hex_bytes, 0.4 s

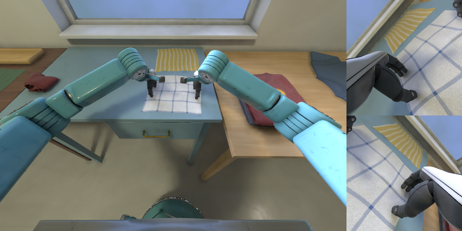R 109 404 430, 0 100 0, 6 0 100, 50, tips 15 14 124, 21 79 125, 4 80 125. L -99 404 443, 0 100 0, -6 0 -100, 51, tips 15 -14 125, 21 -81 126, 4 -79 125. Base. Head 0 54. Camera 1209, 0 81 58, 100 0 0

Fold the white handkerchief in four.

7FE7C37FF80080080097180781F8008007D68017FE7CC7F47FD8437FF8008008009888007BF8007FF8287F88008347F7800800800800800
